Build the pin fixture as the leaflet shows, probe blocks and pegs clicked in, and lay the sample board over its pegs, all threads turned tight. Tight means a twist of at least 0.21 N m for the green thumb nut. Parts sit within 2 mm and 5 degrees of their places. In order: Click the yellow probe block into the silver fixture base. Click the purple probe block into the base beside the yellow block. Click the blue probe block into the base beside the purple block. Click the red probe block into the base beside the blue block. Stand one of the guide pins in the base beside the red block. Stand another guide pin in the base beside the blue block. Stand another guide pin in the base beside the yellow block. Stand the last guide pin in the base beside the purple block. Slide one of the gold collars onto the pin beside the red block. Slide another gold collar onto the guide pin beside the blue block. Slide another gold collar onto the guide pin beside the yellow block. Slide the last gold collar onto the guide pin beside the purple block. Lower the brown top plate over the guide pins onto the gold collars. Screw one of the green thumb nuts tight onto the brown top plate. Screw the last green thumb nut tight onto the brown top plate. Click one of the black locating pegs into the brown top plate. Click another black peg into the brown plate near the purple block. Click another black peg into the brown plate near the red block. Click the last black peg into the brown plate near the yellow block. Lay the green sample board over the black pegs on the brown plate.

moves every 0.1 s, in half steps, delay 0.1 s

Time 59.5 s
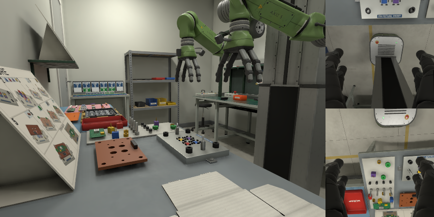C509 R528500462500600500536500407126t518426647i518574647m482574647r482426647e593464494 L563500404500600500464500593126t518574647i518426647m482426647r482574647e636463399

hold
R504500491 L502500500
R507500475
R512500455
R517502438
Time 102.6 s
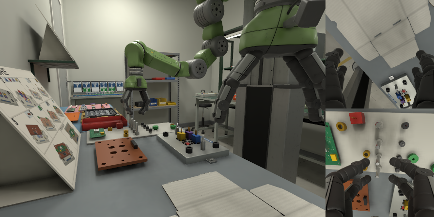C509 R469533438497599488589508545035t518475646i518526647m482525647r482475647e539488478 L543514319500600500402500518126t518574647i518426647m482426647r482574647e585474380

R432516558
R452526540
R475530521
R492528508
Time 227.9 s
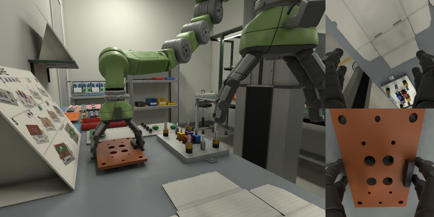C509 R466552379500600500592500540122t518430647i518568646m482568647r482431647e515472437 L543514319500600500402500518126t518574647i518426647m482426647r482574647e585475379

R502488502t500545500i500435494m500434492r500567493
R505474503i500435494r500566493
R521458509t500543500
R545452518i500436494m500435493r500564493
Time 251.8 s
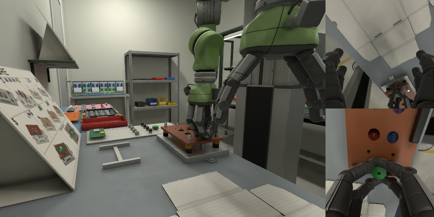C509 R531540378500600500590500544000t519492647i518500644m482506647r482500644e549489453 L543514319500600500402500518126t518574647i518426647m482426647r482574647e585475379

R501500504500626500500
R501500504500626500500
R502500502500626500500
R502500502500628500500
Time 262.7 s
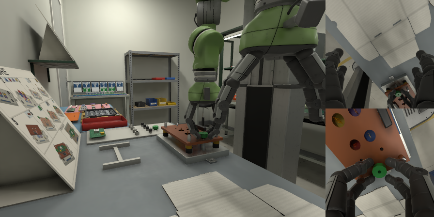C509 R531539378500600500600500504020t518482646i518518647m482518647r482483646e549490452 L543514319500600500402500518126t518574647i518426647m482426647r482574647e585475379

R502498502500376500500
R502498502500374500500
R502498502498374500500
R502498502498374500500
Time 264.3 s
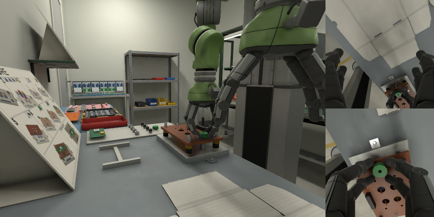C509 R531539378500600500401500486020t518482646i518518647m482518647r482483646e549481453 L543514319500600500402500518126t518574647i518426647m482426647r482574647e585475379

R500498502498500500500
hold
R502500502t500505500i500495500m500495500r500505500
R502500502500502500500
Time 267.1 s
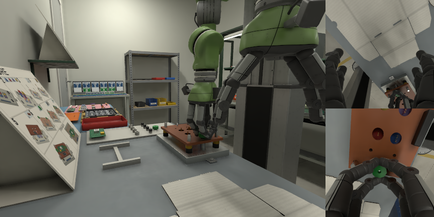C509 R531539378500600499585500552000t519494646i518505646m482504646r482498645e549489453 L543514319500600500402500518126t518574647i518426647m482426647r482574647e585475379

R501498504500624500500
R501498504500624500500
R501498504500622500500
R501498504500622498500
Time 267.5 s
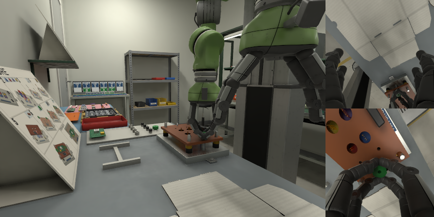C509 R531539378500600499595500468000t519494646i518505646m482505646r482498645e549491452 L543514319500600500402500518126t518574647i518426647m482426647r482574647e585475379

R501496504500624498500
R501498504500624500500
R501498504500622500500
R503496505500622500500
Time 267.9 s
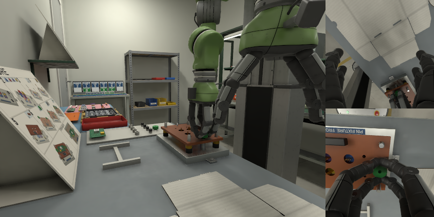C509 R530540378500600500536500407000t519494646i518505646m482505647r482498645e549492452 L543514319500600500402500518126t518574647i518426647m482426647r482574647e585475379

R501498504500622500500
R502498502500622500500
R502496502498598500500
R502496502498552500500
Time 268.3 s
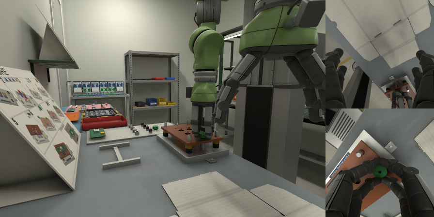C509 R531540378500600500452500412000t519494646i518505646m482506647r482499645e549493451 L543514319500600500402500518126t518574647i518426647m482426647r482574647e585475379

hold
Rt500510496i500486493m500486493r500509495
hold
R502496502500496500500t500505498i500494497m500494497r500503498
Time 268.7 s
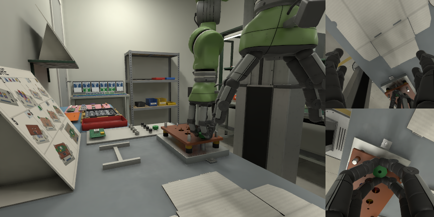C509 R530540378500600500433500425000t519494646i518505647m482505646r482498645e549493452 L543514319500600500402500518126t518574647i518426647m482426647r482574647e585475379

R502498502500492500500t499500500i500501500m500501500r500498501
R503498503500480500500t499498500i500502500m500503500r500496501
R503498505500462500500t499497500i500502500m500504501r500495501
R502498502500436500500t500497500i500502500m500504501r500495501
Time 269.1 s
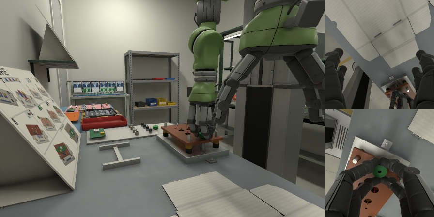C509 R531539378500600500439500421000t519493647i518507647m482506646r482497645e549493452 L543514319500600500402500518126t518574647i518426647m482426647r482574647e585475379

R502498502500404500500t500496500i500502500m500504501r500495501
R502498502500382500500t500490500i500508499m500510500r500489501
R501500504500376500500t500488499i500508499m500512499r500488500
R502500502500374500500t500494500m500513500r500491500
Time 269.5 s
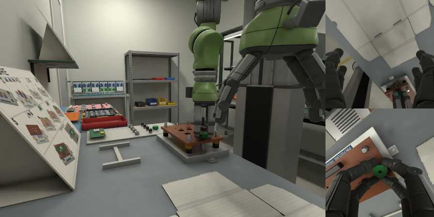C509 R531539378500600500496500400008t519487647i518512647m482509646r482490646e549493452 L543514319500600500402500518126t518574647i518426647m482426647r482574647e585475379

R502500502500374500500t500499500m500505500r500497500
R502498502500374500500t500502500i500501500m500500501
R500498502500376500500m500497500
R500500502500376500500
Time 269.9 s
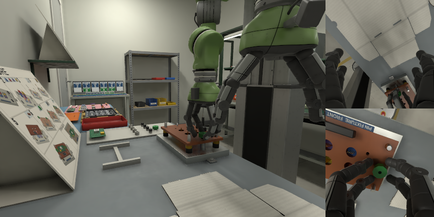C509 R531539378500600500575500434020t519481647i518518646m482520646r482482646e549491452 L543514319500600500402500518126t518574647i518426647m482426647r482574647e585475379

R502500502500374502500
R502498502500374502500
R502498502500374500500
R500498502500376500500
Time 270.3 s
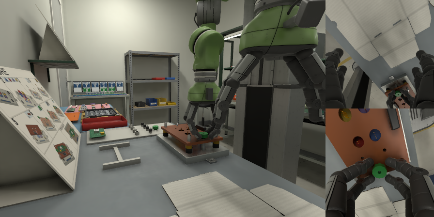C509 R531540378500600500598500518020t519482646i518518646m482518646r482482646e549490452 L543514319500600500402500518126t518574647i518426647m482426647r482574647e585475379

R502500502500376500500
R502500502500374500500
R502498502498374500500
R501498504500376500500
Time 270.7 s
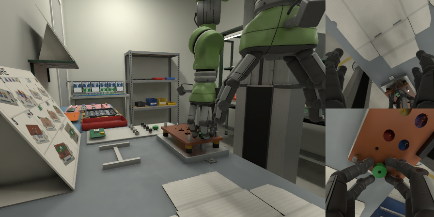C509 R531540378500600500548500588020t519482646i518518646m482518646r482482646e549488452 L543514319500600500402500518126t518574647i518426647m482426647r482574647e585475379

R502498502500376500500
R502500502500374500500
R502500502498374500500
R500498502498374500500
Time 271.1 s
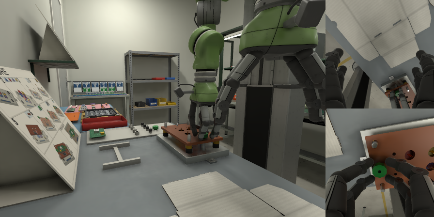C509 R531540378500600500462500593020t519482646i518518646m482518646r482482646e549485453 L543514319500600500402500518126t518574647i518426647m482426647r482574647e585475379

R499498504500374500500
R500498502500376502500
R502498502500376500500
R502500502500402500500
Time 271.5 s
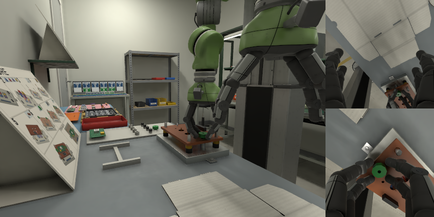C509 R531540378500600500402500518020t519482646i518518646m482518646r482482646e549482453 L543514319500600500402500518126t518574647i518426647m482426647r482574647e585475379

R502498502500448500500
hold
hold
hold
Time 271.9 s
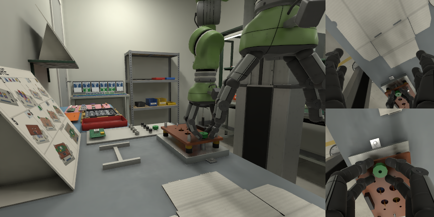C509 R531540378500600500401500483020t519482646i518518646m482518646r482482646e549481453 L543514319500600500402500518126t518574647i518426647m482426647r482574647e585475379

hold
hold
R500500502
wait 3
Rt500504500i500495500m500496500r500504500
R502500502498502500500
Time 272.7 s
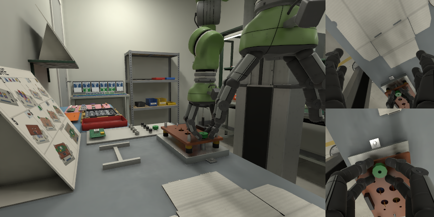C509 R531540378500600500401500484020t519482646i518518646m482518646r482482646e549482453 L543514319500600500402500518126t518574647i518426647m482426647r482574647e585475379

Rt500504500m500496500r500504500
R499500504500504500500t500504500i500495500m500496500r500505500
R499498504500504500500t500504500i500495500m500496500
R502498502500506500500t500504500i500495500m500496500r500505500
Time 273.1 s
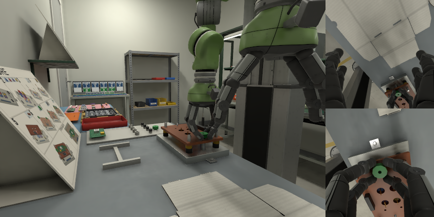C509 R531540378500600500401500485009t519487646i518513646m482513646r482487646e549482453 L543514319500600500402500518126t518574647i518426647m482426647r482574647e585475379

R502498502500506500500t500504500i500499500m500495500r500505500
R502500502500508500500t500499500m500495500r500505500
R502500502500512500500i500500499m500495500r500505500
R502500502500518500500t500504498i500495498m500497498r500503498
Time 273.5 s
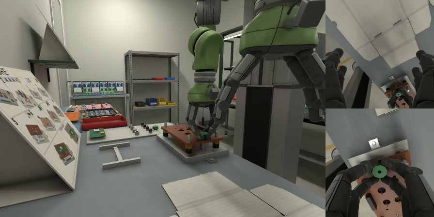C509 R531540378500600500401500490005t519490647i518511647m482508647r482492647e549482453 L543514319500600500402500518126t518574647i518426647m482426647r482574647e585475379

R502498502500532500500t500509497i500489495m500491495r500509495
R500498502500550500500t500512496i500484494m500487493r500513493
R500498502500580500500i500486494
R502498502500606500500t499508496i500486493m500487493r500514493
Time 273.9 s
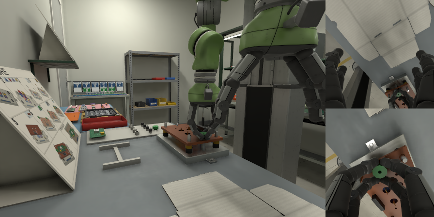C509 R531540378500600500401500513000t519493645i518507645m482506645r482494646e549483453 L543514319500600500402500518126t518574647i518426647m482426647r482574647e585475379

R502498502500620500500t499509495i500485492m500485492r500515492
R502498502500622500500t499511494i500484491m500483491r500517491
R502496502500622500500
R502496502500622500500t500509496i500486493
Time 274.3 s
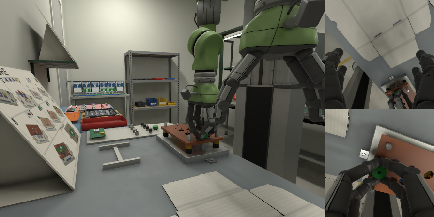C509 R530540378501600500440500580000t519496644i518504644m482506645r482495645e549485453 L543514319500600500402500518126t518574647i518426647m482426647r482574647e585475379

R502496502500622502500
R502496502500622502500
R502496502500624500500t499508496m500482491r500518491
R500496502500624500500
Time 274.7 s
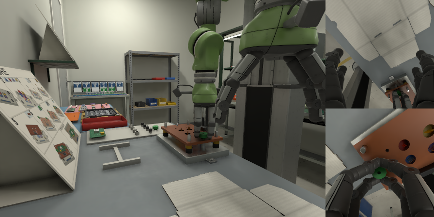C509 R531540378500600500522500597000t519497644i518503644m482506645r482495645e549487453 L543514319500600500402500518126t518574647i518426647m482426647r482574647e585475379

R500496502500624500500
R500496502500622500500
R500496502500622500500t499508496i500486492
R499496504500622500500
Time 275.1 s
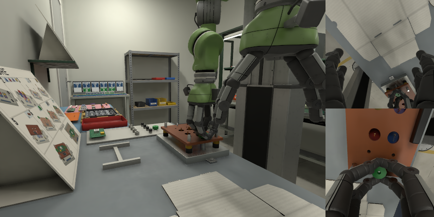C509 R531540378501600499594500535000t519497644i518503644m482506645r482495645e549490453 L543514319500600500402500518126t518574647i518426647m482426647r482574647e585475379

R499496504500624500500
R499496504500624500500
R499496504500622500500t499509496
R499496504500622500500i500485492
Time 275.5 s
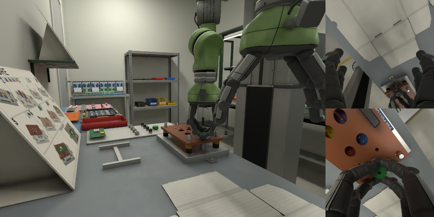C509 R531540378500600499587500451000t519497644i518503644m482506645r482495645e549492453 L543514318500600500402500518126t518574647i518426647m482426647r482574647e585475379

R499496504500622498500
R499496504500624498500m500481491r500518491
R501496504500622500500
R501496504500624500500i500484491m500480490
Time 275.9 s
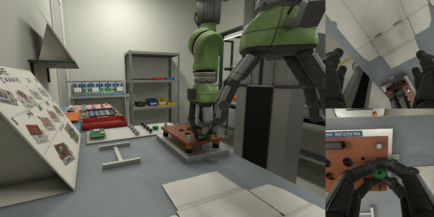C509 R531540378500600499518499402000t519498645i518503645m482506646r482496646e549493452 L543514319500600500402500518126t518574647i518426647m482426647r482574647e585475379

R501496504500622500500t499509495r500518490
R501498504500614498500
R501496504500574500500
R501496504500532500500
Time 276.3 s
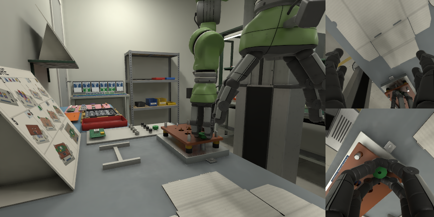C509 R531540378500600500447500415000t519498645i518503645m482506646r482496646e549493452 L543514319500600500402500518126t518574647i518426647m482426647r482574647e585475379

hold
Rr500519490
Ri500484492m500480490r500518490
R501496504500494500500t499504497i500491495m500487494r500511494
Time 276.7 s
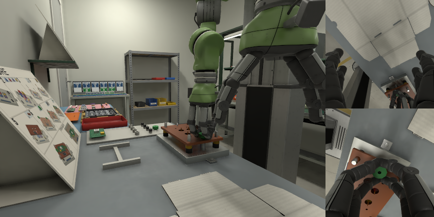C509 R531540378500600500435500424000t519498645i518503645m482506646r482496646e549494452 L543514319500600500402500518126t518574647i518426647m482426647r482574647e585475379

R501496504500486500500t499493500i500504499m500501498r500498498
R501498504500470500500t499486501i500513501m500510500r500488500
R501496506500450500500t499485502i500515502m500511501r500487501
R501498504500418500500t500487502i500514502m500510501r500487501
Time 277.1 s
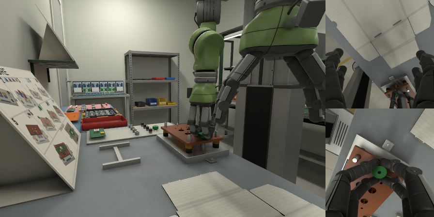C509 R530540378499600500447500415006t518488645i518510645m482511645r482489645e549493452 L543514319500600500402500518126t518574647i518426647m482426647r482574647e585475379

R501500504500392500500t500495501i500506501m500505501r500494501
R502500502500378500500t500500501i500501500r500499500
R502500502500376500500t500502500
R502498502500376500500
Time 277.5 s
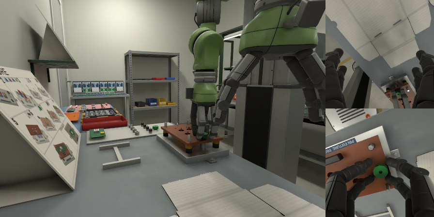C509 R530540378500600499521500402022t518481647i518519647m482518647r482481646e549493452 L543514319500600500402500518126t518574647i518426647m482426647r482574647e585475379

R502498502500378500500i500499500r500501500
R502498502500376500500
R501500504500376500500
R499500504500376502500
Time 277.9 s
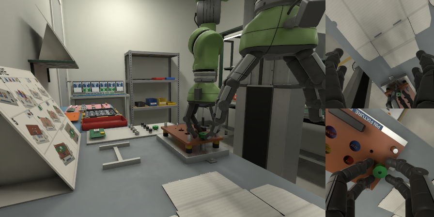C509 R531540378500600500589500454020t518482646i518518647m482518647r482482646e549491452 L543514319500600500402500518126t518574647i518426647m482426647r482574647e585475379

R500498502500376502500
R502498502500376500500
R502498502500376500500
R502498502500378500500
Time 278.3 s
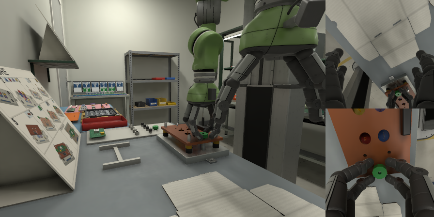C509 R530540378500600500592500539020t518482646i518518647m482518647r482482646e549490453 L543514319500600500402500518126t518574647i518426647m482426647r482574647e585475379

R502498502500376500500
R502498502498376500500
R502500502498376500500
R501500504500376502500
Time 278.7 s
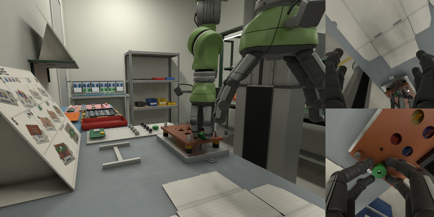C509 R531540378501600500529500596020t518482646i518518647m482518647r482482646e549488453 L543514319500600500402500518126t518574647i518426647m482426647r482574647e585475379

R500498502500376502500
R502498502500376500500
R502498502498376500500
R500498502498376500500
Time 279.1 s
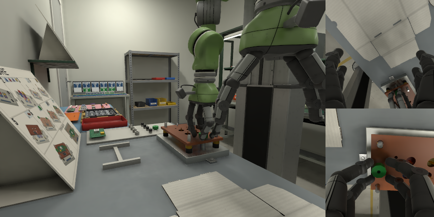C509 R531540378500600500435500576020t518482646i518518647m482518647r482482646e549485453 L543514319500600500402500518126t518574647i518426647m482426647r482574647e585475379

R499500504500384500500
R500498502500426500500
R502498502500470500500
hold
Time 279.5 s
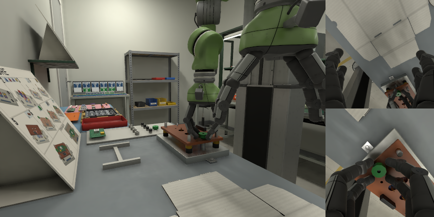C509 R530540378500600500405500531020t518482646i518518647m482518647r482482646e549483453 L543514319500600500402500518126t518574647i518426647m482426647r482574647e585475379

hold
R502498502498502500500t500502500i500497500m500497500r500502500
R502498502498504500500t500505500i500495500m500495500r500504500
R501500504500504500500i500495500m500495500r500504500
Rt500505500i500495500m500495500r500504500
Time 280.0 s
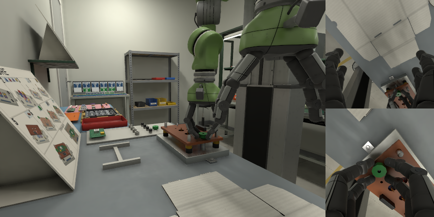C509 R530540378500600500405500531015t518484646i518516647m482516647r482484646e549484453 L543514319500600500402500518126t518574647i518426647m482426647r482574647e585475379

R502500502500504500500t500505500i500495500m500495500r500504500
R502498502500506500500t500499500i500495500m500495500r500504500
R502498502500508500500i500497500m500495500r500505500
R500498502500508500500i500500499m500495500r500505500
